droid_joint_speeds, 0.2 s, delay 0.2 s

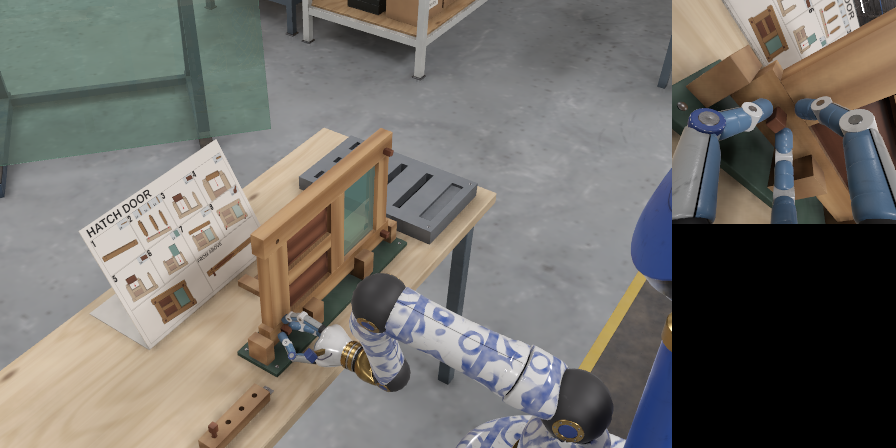R joints -9 71 -22 112 1 -86 81, 672 -73 32, 100 -1 -8, 3 -87 50, 25, tips 0 -20 147, 17 10 146, -18 10 147. Torso joints 513. Base. Camera -73 875 1286, 43 -65 -63, -84 -55 0

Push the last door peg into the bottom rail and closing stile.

[-0.06, -0.15, 0.01, 0.43, -0.04, -0.15, -0.04, 0.80, 0.000, -0.010, 0.000, 0.007, 0.000, -0.003, -0.007, 0.005, 0.000, 0.001, 0.000, 0.000, 0.00]
